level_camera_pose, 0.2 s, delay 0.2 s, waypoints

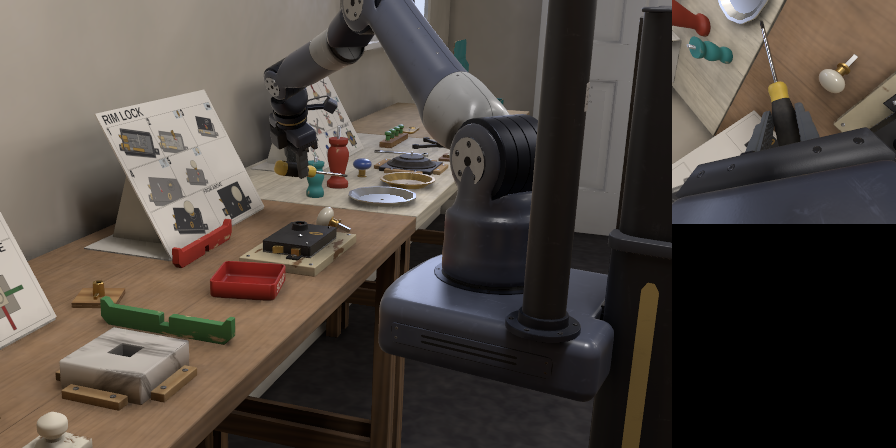R -73 378 1777, 9 88 46, 57 33 -75, 33. Base. Camera 1266, 1 27 96, 100 -2 0
R482595694509588546557533425033 B500500500

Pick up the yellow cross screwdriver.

R490583695498591542481540411001
